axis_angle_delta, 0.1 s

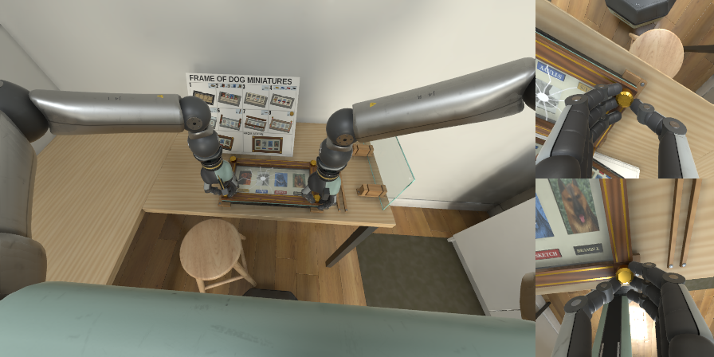R 467 -135 57, -1 -2 -100, -3 -100 2, 10, tips 0 -14 144, 23 14 146, 0 14 146, -23 9 144. L 484 182 57, 2 -3 -100, -43 90 -4, 15, tips 0 16 144, 23 -13 146, 0 -16 146, -23 -11 145. Base. Head 4 54. Camera 128 6 646, 58 4 -82, 7 -100 0

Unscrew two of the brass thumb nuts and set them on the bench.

right position: 0.1 -0.5 0.0; rotation: 0.02 -0.01 1.00 27.0; gripper: 0.0; thumb: 0.0 0.5 -0.2; index: 0.0 -0.7 -0.2; middle: 0.0 -0.6 -0.2; ring: 0.0 0.0 0.0
left position: -0.2 0.0 0.0; rotation: 0.00 0.02 1.00 27.0; gripper: 0.0; thumb: 0.0 -0.8 -0.3; index: 0.0 0.4 -0.1; middle: 0.0 0.6 -0.2; ring: 0.0 0.0 0.0
base: 0.0 0.0 0.0
head: -0.1 -0.1
